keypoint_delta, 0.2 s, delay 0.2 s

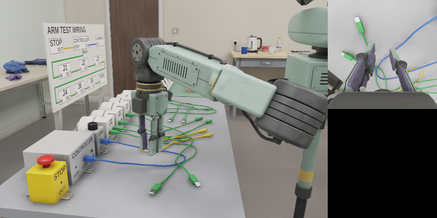R -39 303 695, -1 100 -1, -77 0 64, 30. Base. Camera 398, 0 28 96, 100 0 0

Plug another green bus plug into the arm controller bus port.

R519520445509499509498500492 B500500500
